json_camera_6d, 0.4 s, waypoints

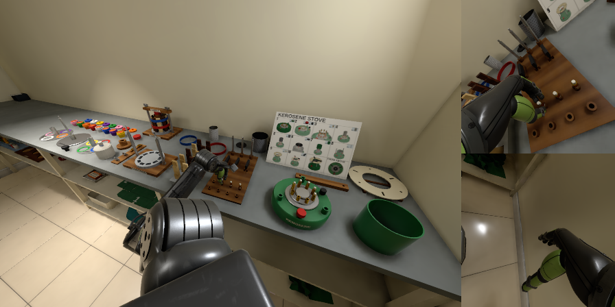R 317 934 281, -1 93 38, 88 -17 45, 96, tips 15 -12 123, 21 106 124, 4 106 125, -13 107 122, -28 104 102. L -41 128 747, 0 82 58, -32 55 -77, 15, tips 15 -32 125, 24 -63 126, 6 -63 126, -10 -40 66, -22 -39 60. Base. Head 66 35. Camera 1437, 0 -82 -57
{"right": {"position": [0.317, 0.934, 0.281], "rotation": [-0.479, -0.335, 0.811, 0.878, -0.170, 0.448], "gripper": 0.096, "thumb": [0.015, -0.012, 0.123], "index": [0.021, 0.106, 0.124], "middle": [0.004, 0.106, 0.125], "ring": [-0.013, 0.107, 0.122], "little": [-0.028, 0.104, 0.102]}, "left": {"position": [-0.041, 0.128, 0.747], "rotation": [0.947, 0.187, -0.262, -0.322, 0.547, -0.773], "gripper": 0.015, "thumb": [0.015, -0.032, 0.125], "index": [0.024, -0.063, 0.126], "middle": [0.006, -0.063, 0.126], "ring": [-0.010, -0.040, 0.066], "little": [-0.022, -0.039, 0.060]}, "base": [0.000, 0.000, 0.000], "head": [1.157, 0.610]}

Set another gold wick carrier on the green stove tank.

{"right": {"position": [0.317, 0.933, 0.281], "rotation": [-0.479, -0.335, 0.811, 0.878, -0.169, 0.449], "gripper": 0.096, "thumb": [0.015, -0.012, 0.123], "index": [0.021, 0.106, 0.124], "middle": [0.004, 0.106, 0.125], "ring": [-0.013, 0.107, 0.122], "little": [-0.028, 0.104, 0.102]}, "left": {"position": [-0.041, 0.128, 0.747], "rotation": [0.947, 0.187, -0.262, -0.322, 0.547, -0.773], "gripper": 0.000, "thumb": [0.015, -0.038, 0.124], "index": [0.024, -0.051, 0.126], "middle": [0.006, -0.055, 0.126], "ring": [-0.010, -0.040, 0.065], "little": [-0.021, -0.039, 0.060]}, "base": [0.000, 0.000, 0.000], "head": [1.157, 0.609]}
